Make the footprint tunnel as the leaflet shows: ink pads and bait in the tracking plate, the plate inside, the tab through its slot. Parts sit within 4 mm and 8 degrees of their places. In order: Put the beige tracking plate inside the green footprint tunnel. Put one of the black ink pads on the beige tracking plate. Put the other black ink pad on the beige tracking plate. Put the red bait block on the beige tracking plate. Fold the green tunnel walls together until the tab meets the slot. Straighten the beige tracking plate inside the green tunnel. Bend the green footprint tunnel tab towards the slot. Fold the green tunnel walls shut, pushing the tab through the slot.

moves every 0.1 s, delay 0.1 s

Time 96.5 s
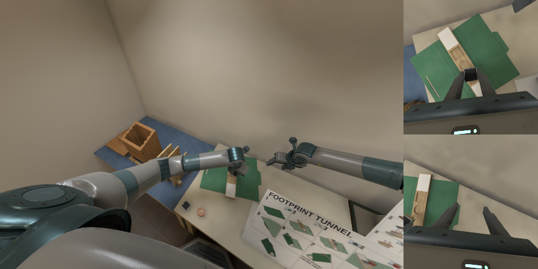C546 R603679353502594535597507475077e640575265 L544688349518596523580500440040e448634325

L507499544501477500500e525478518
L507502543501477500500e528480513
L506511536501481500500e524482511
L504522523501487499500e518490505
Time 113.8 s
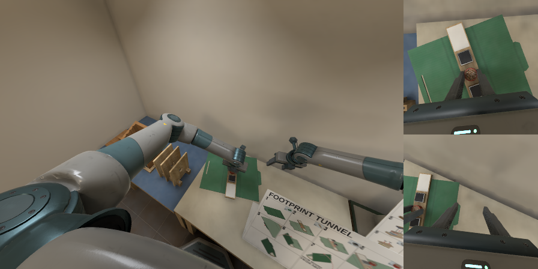C546 R603678353502594535597507475077e640574265 L545700357512596526590501457038e461597349

hold
hold
R499499499500500500463 L498500499500501500523
hold
hold
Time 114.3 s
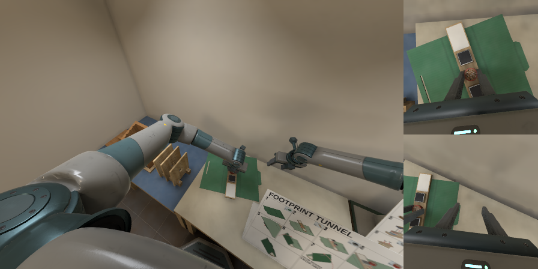C546 R603678353502594535597507475040e640574265 L545701357512596526590500456061e461598349

hold
L499491499
L498478497
R493503503 L491469501499499500500
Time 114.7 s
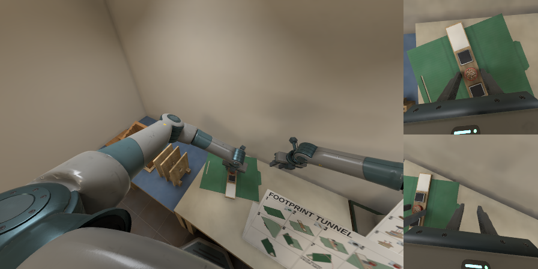C546 R603678353502594535597507475040e640574265 L545699357512596526590501456061e461597349

R483511508 L480469509496497500500e480478512
R471520514 L467478521494495500500e469480512
R461527519 L457490531492493500500e463484510
R459530521 L451499537491493500500
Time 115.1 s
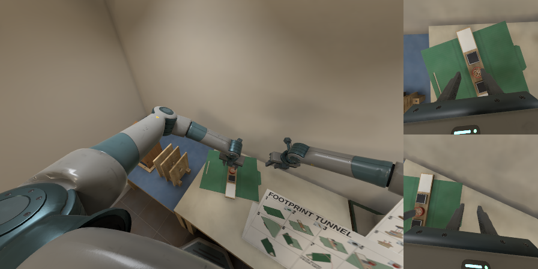C546 R598683356502594534597507475040e637577269 L538690362511597523591499459061e454591353

R462527519 L450503540490493500500
R473520513 L450504539490493501500
R484510506 L450504539490492501500
L453504536491493501500
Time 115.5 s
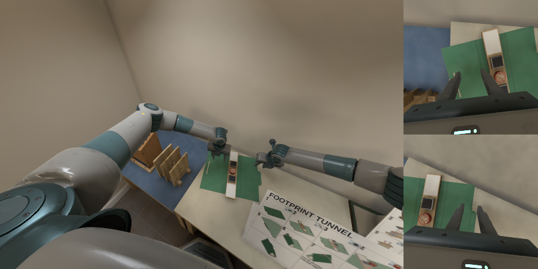C546 R586693362502594534597507475040e626586278 L519692377509599511595495469061e438588355

L459504532492493500500
L470502523494495500500
L482501513
hold
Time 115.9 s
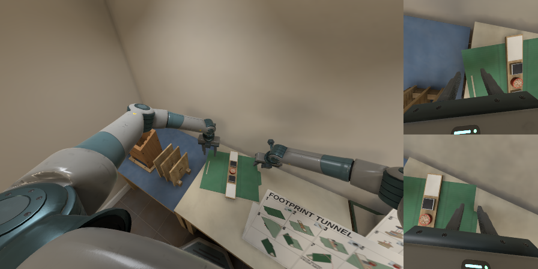C546 R586693362502594535597507475040e626587278 L508693386508600504597493475061e432588354

hold
hold
R500499499 L500499499
hold
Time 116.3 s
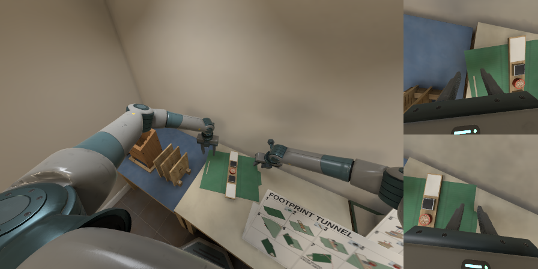C546 R586693362502594535597507475040e626587278 L507693386508600503597493476061e431588354

hold
L501498499
hold
hold
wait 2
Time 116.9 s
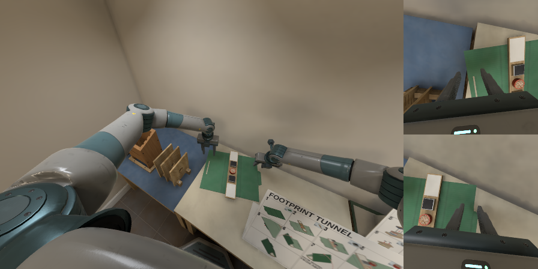C546 R586693362502594535597507475040e626587278 L508693386508600503597493476061e431588354

R500508503 L500509499500500500480
R500517507 L501518499
R500524510e483515510 L501525498
R500524511501499499500e482515511 L501525499
R499520508 L501521499
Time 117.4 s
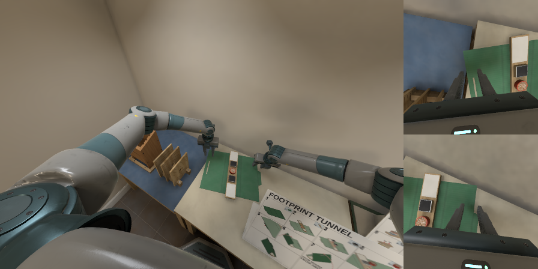C546 R586698365502594534597507475040e623590280 L508698386508600503597493476041e433591354

R498515503 L502516498
R495509500 L504509498
R493504500 L506504498
R490501501 L509500497e513501500
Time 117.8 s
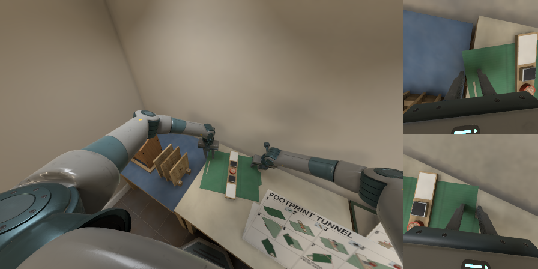C546 R585704367503594535597506476040e619593282 L509704386508600503597493476040e437595352

R489500502 L510500497
R489498502 L511496496
R489494502 L511492496
R488489502501500503500 L511486496500500497500
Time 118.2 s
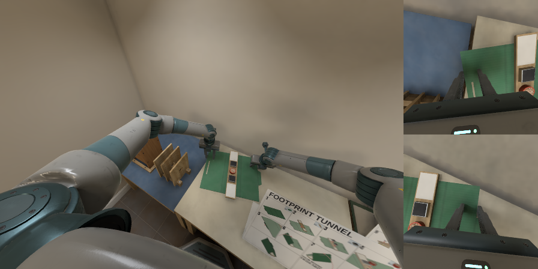C546 R584704367504594535597505476041e619593283 L510704386506600503597495476042e439594353

R488485502501500504500 L511481496500500496500
R488479502502499507500 L511475496499500493500
R487475501502499509500 L513471495498500491500
R485472501503499511500 L515467494497500489507
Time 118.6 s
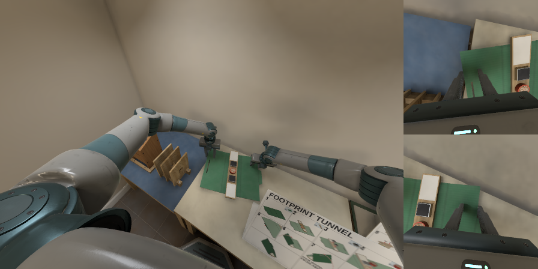C546 R584699367502594535597507475043e621590281 L511699386509600503597493476044e435591354

R482470502503499512500e512487494 L518463494497500488500
R479468503504499513500 L522461493497500487500
R476468504503499513500 L526461492497500486500
R473470505503499513500 L530464491497500487500
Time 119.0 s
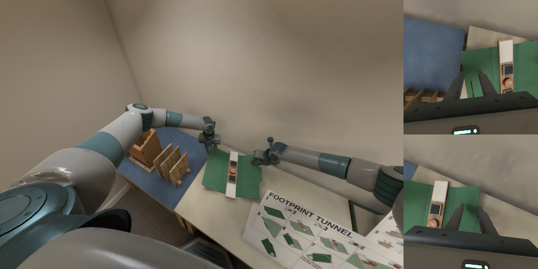C546 R581691368493593537596516476043e625587279 L514689385517598501596483476043e430588355

R471473505503499512500 L532468490497500488500
R476478505503500511500 L528474492498500490500
R479481504503500510500 L526476493498500491500
R482485503502500509500 L522482493498500492500
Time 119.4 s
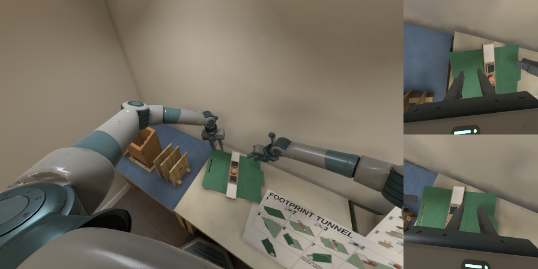C546 R573682370481590540593530477040e627584278 L524678383531595498593470477041e428585355

R487489501502500507500 L516487495498500492500
R499496499502500508500 L501496498498500491500
R510502496502500510500 L486503502498500490500
R520508494502500511500e512511481 L475510505498500489500e468514489
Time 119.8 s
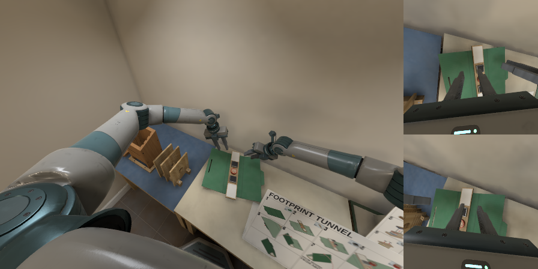C546 R568678371473586542589539478040e628585276 L530673381540592495589460478041e427586355

R523511493503500511500e511515479 L470515505497500489500
R524514493503500510500e508519479 L470518506497500489500
R523516493503500510500e505524479 L472521506498500490500
R520515494503500508500e501526483 L476520505498500492500
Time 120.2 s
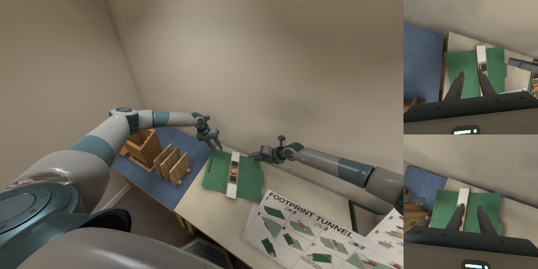C546 R576682369462581545584551479040e633589269 L521678383551586492583449479041e415591351

R517513495502500507500 L480517504499500493500
R515509495502500505500 L482512503499500495500
R513506495501500504500 L485508502500500496500
R509502496 L490504501
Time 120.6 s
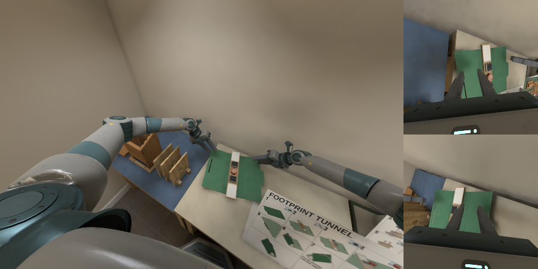C546 R583687367455576547579559481040e634598262 L513685385558581491578441480041e408598346

L494502500500499499500
hold
R500500499
hold
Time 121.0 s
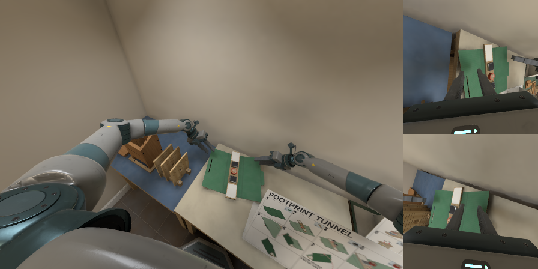C546 R585688367454575547578560481040e634599261 L511686386560580491578440481041e407599345

hold
R506502496499501496500 L501502500501501504500
R513506493498502492500 L502506500502502508500
R517510491497503489500 L504509501503503512500
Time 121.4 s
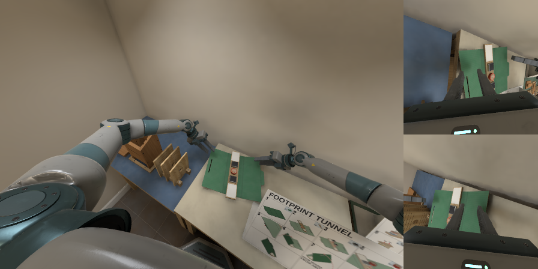C546 R585688367454576547578559481040e634599261 L511686386559580491578441481041e407599345

R516513492497503488500 L503513500503503513500
R508516494497502488500 L503516500503502513500
R501518497497501488500 L502520499503501512500
R497520499497500488500 L502521499504500512500
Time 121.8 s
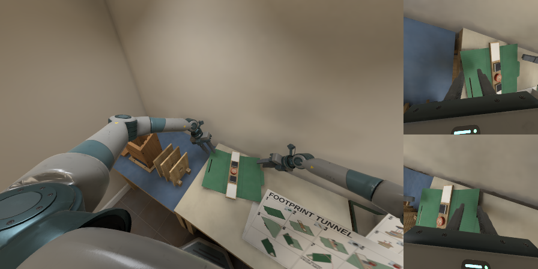C546 R590693364466583545585548476040e634594263 L512691387547588492585453476041e415597349

R495519501497500488500 L503521498504500511500
R493514501 L505515498503500508500
R491507501 L508508496
R490501501 L509501496
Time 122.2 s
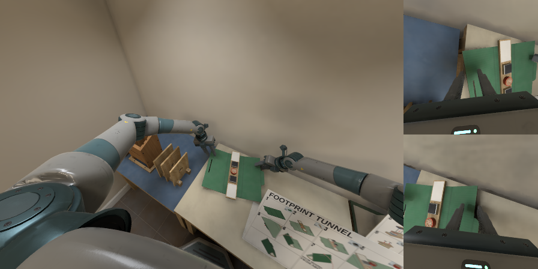C546 R588700365477588542590535475040e630594270 L514698386535594496590465474041e424597350

R489497501500500499500 L510496495
R489492501e495496509 L510490496
R488487501 L512483495
R485481502 L515477494
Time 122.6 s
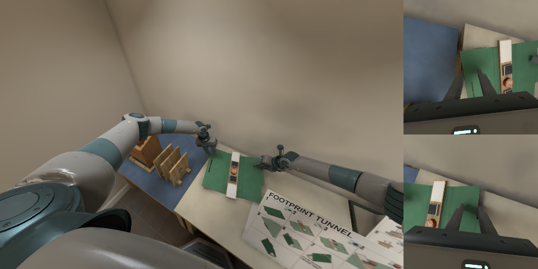C546 R587699365480589542591533474042e629592272 L516697386533594496591467475042e426596351

R482476503 L518472494
R479474504 L522469492
R476474505 L526468492
R474475505 L528469490
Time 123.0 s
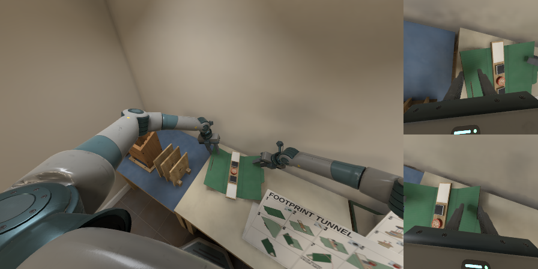C546 R584692366481589542591532473042e630589273 L519689385532595497591468474042e426592353

R471475506 L530470490
R471478506501499503500e493492512 L530474489499500497500
R473481505501500504500 L529478490499500497500
R478486504501500505500 L524484491498500495500
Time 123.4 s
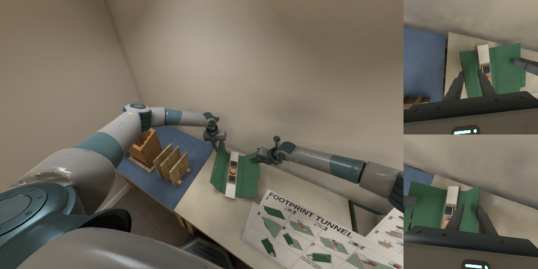C546 R576684368479588542590534474041e629585275 L529679382534594496591466475041e431587355

R483489503501500506500 L518488493498500494500
R495494500502499508500 L504495497498500492500
R506500496503499510500 L490501501497500490500
R517506493504500512500 L477509505497500488500
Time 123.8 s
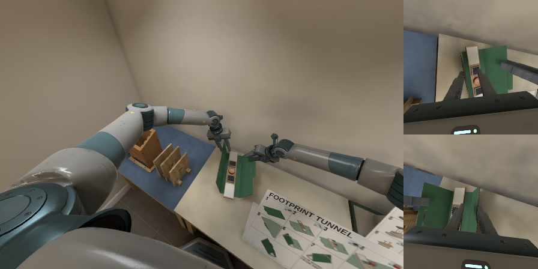C546 R572681369473586543588540475040e630586274 L533676380540592494588460475041e429589354

R521510492504500512500 L472514506497500488500
R522514493503500511500 L471518506497500489500
R521515494503500509500 L474520506497500490500
R520513494503500508500 L476519506498500492500
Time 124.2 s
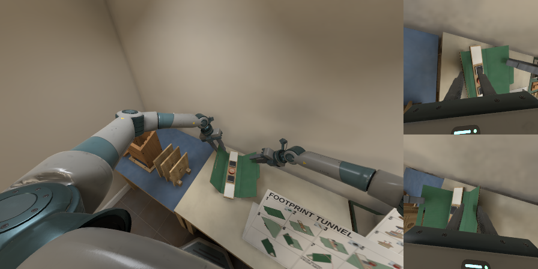C546 R579685367462580546582552477040e634592266 L525681383551585491582448477041e418596350

R519509494503500507500 L479514505499500493500
R518503493502500505500 L480507504499500494500
R518499493501500504500 L481503504
R513497495 L485500503
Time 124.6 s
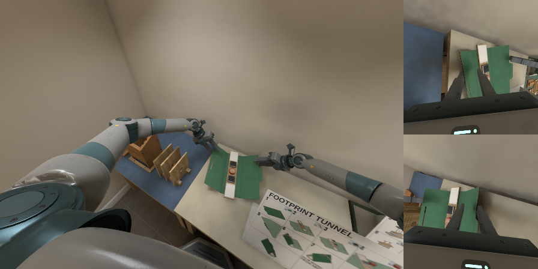C546 R585689365456576548578559478040e635598259 L517686385558581489578441478041e412600346

L492499501500500499500
hold
hold
L500499499
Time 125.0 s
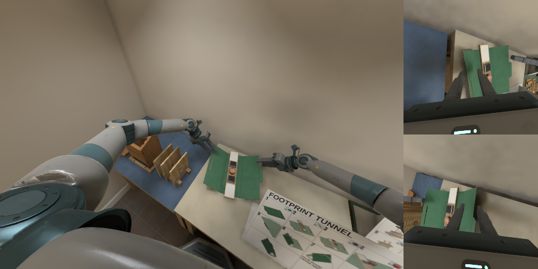C546 R588688365455575548577560478040e636598258 L515686386559580489577440478041e411601346

hold
R499502494500499501500 L496492499500500500530
R498509486498498503500 L489481500e490487503
R497512478497497505500 L489471497502500503500
R495509476497496508500 L498467489505499507500
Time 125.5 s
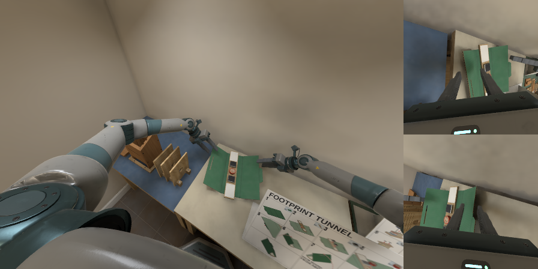C546 R588689363453575547576561479040e636599257 L514684386559580489577440478071e409599346

R494504476498495511500 L512474479508498512500
R493501477499495513500 L526484472510498515500
R494500477499495513500 L534494468511498517500
R494499478499495513500 L539498467512498517500
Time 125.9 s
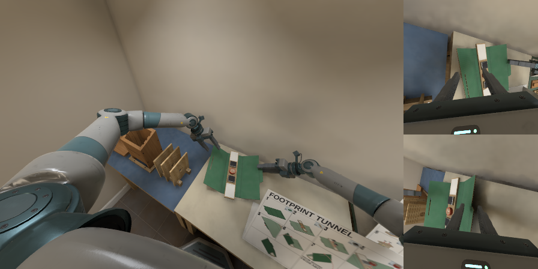C546 R587692356443570542570569480040e636605252 L516675381550587496583451475071e409588350

R495499478499495512500 L539499467512497517500
R494499478499495512500 L539498467513497517500
R495499481499496510500 L538499467513497517500
R496499488 L538500467513497517500
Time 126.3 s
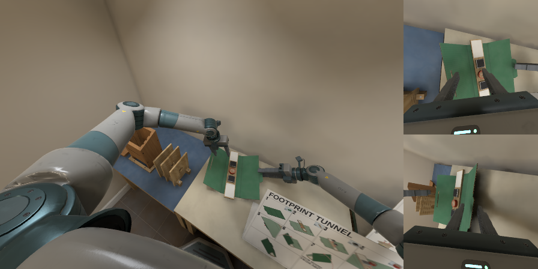C546 R584692347430561537559579484040e634612246 L530675368529595512593475472071e432585356

L535509468512497516500
L531521471510498514500
L521533476507498511500e558519486
L510537484504499506500e536521487
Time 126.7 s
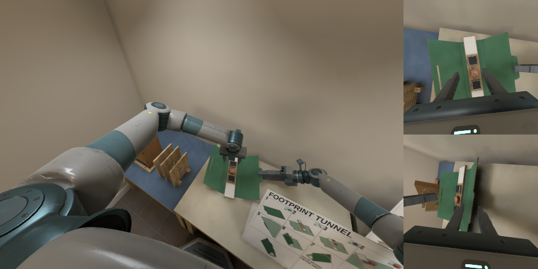C546 R583692346427558536556581484040e633613246 L541678359513596525596494473071e452588355

L502531492
L498519497
hold
hold
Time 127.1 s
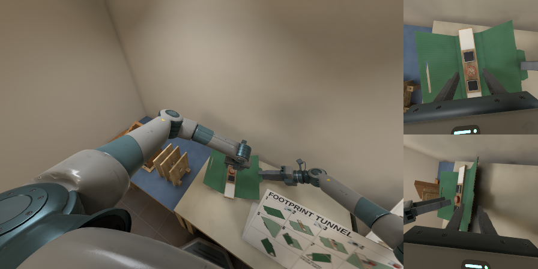C546 R583692346427558536556581484040e633613246 L544689355507596528596501474071e460594351

hold
hold
hold
hold
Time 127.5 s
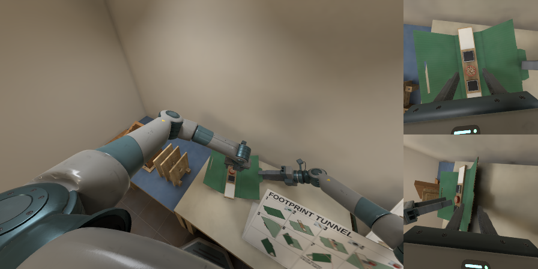C546 R583692346427558536556581484040e633613246 L544689355507596528596500473071e460594351

L498498499
hold
hold
L498499500
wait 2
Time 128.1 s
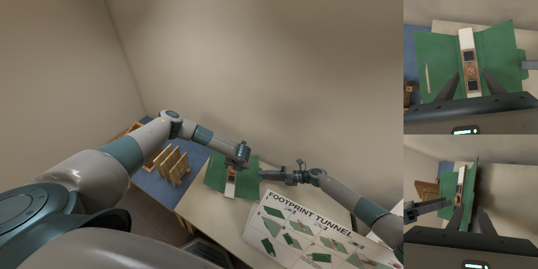C546 R583692346427558536556581484040e633613246 L544689355507596528596500473071e460594351

L499509500
L499519501
L500527502
L500528503
